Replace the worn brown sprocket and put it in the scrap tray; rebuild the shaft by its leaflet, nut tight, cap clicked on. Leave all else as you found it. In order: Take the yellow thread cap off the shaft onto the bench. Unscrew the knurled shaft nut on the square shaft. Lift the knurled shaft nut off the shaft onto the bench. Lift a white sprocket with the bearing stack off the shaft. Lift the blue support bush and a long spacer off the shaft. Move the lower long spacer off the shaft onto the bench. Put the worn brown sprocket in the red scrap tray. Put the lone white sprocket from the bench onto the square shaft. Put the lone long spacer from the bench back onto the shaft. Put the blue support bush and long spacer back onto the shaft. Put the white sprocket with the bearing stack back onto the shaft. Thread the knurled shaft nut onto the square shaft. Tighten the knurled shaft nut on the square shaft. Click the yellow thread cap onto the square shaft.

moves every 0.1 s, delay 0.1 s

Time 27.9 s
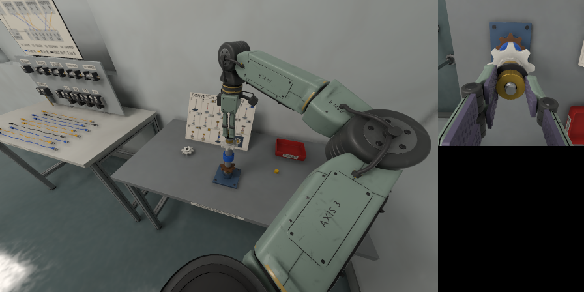C540 R508578366500600500520500598030e560538294

R500500499500444500500
R500500499500443500500
R500500500499443500500
R500500500500443500500e501508504
R500500500500444500500e500502501
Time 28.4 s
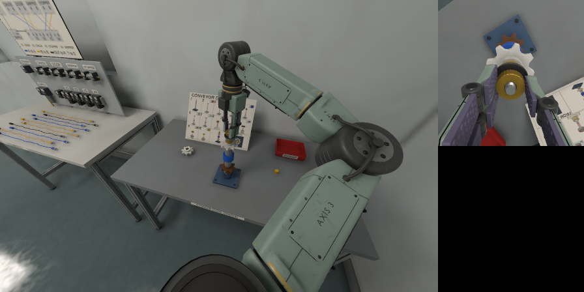C540 R508578365500600500426500567030e561547298

R500501500500444499500e499496499
R500501500500445500500
R500501500500444500500e500498499
R500501500500444500500
R500501500500444500500e500499499
